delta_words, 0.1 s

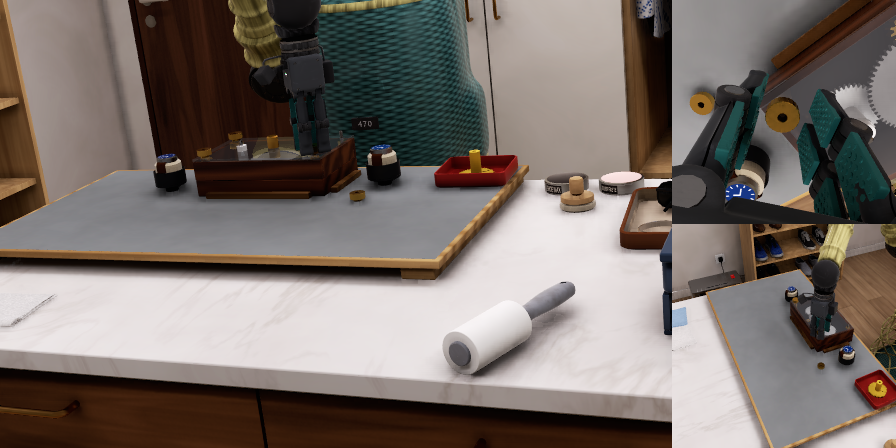R -94 416 1849, -1 100 -1, -23 1 97, 36. Camera 540, -4 29 96, 99 13 0

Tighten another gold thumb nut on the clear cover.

R right 0 ccw 27
